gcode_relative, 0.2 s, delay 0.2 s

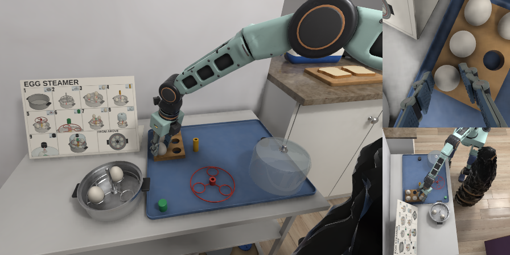R 744 -227 50, 29 -15 -94, -45 -89 0, 47. Base. Camera 485 306 544, 21 -79 -57, -97 -25 0

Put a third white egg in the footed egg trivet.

G91 G1 X0.0 Y0.0 Z0.0 A0.0 B0.0 C0.0 S39.7
